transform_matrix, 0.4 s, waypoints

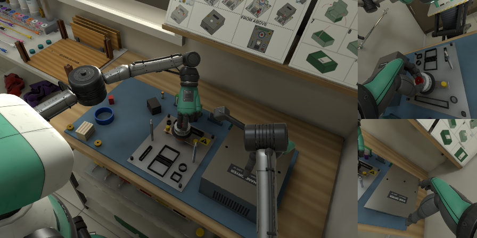R 581 -207 259, 0 -1 -100, 98 19 0, 96, tips 15 -12 123, 21 106 124, 4 106 125, -13 107 122, -28 104 102. L 590 97 104, 0 0 -100, 65 76 -1, 17, tips 16 -30 124, 23 -62 125, 7 -62 125, -10 -42 56, -22 -42 51. Base. Camera 179 -357 811, 44 50 -75, 78 -62 4
right matrix: -0.188 0.982 0.002 0.581 0.982 0.188 -0.010 -0.207 -0.010 0.000 -1.000 0.259; gripper: 0.096; thumb: 0.015 -0.012 0.123; index: 0.021 0.106 0.124; middle: 0.004 0.106 0.125; ring: -0.013 0.107 0.122; little: -0.028 0.104 0.102
left matrix: -0.764 0.645 -0.005 0.590 0.645 0.764 -0.004 0.097 0.001 -0.006 -1.000 0.104; gripper: 0.017; thumb: 0.016 -0.030 0.124; index: 0.023 -0.062 0.125; middle: 0.007 -0.062 0.125; ring: -0.010 -0.042 0.056; little: -0.022 -0.042 0.051
base: 0.000 0.000 0.000

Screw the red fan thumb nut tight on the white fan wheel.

right matrix: -0.188 0.982 0.001 0.582 0.982 0.188 -0.010 -0.207 -0.010 -0.001 -1.000 0.258
left matrix: -0.764 0.646 -0.004 0.590 0.646 0.764 0.000 0.097 0.004 -0.003 -1.000 0.102; gripper: 0.018; thumb: 0.016 -0.029 0.124; index: 0.023 -0.063 0.125; middle: 0.006 -0.063 0.125; ring: -0.010 -0.041 0.057; little: -0.021 -0.042 0.051
base: 0.000 -0.001 0.000
